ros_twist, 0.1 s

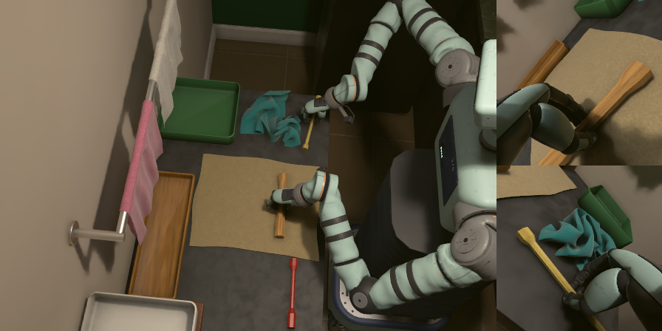R 397 -266 12, 0 0 -100, 100 -4 0, 5, tips 16 29 104, 18 47 105, 4 45 105. L 473 34 22, 1 0 -100, -100 3 -1, 17, tips 13 -24 104, 18 -54 105, 4 -54 105. Base. Camera 530 671 1471, 3 -46 -89, -100 -9 2

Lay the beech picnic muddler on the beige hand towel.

right_twist: {linear: {x: 0.000, y: 0.000, z: 0.000}, angular: {x: 0.00, y: 0.00, z: 0.00}}
right_gripper: {position: 0.000}
right_thumb: {thumb_x: 0.000, thumb_y: 0.000, thumb_z: 0.000}
right_index: {index_x: 0.000, index_y: 0.000, index_z: 0.000}
right_middle: {middle_x: 0.000, middle_y: 0.000, middle_z: 0.000}
left_twist: {linear: {x: 0.000, y: 0.000, z: 0.000}, angular: {x: 0.00, y: 0.00, z: 0.00}}
left_gripper: {position: 0.021}
left_thumb: {thumb_x: 0.000, thumb_y: 0.000, thumb_z: 0.000}
left_index: {index_x: 0.003, index_y: -0.021, index_z: 0.000}
left_middle: {middle_x: 0.000, middle_y: 0.000, middle_z: 0.000}
cmd_vel: {linear: {x: 0.000, y: 0.000}, angular: {z: 0.00}}
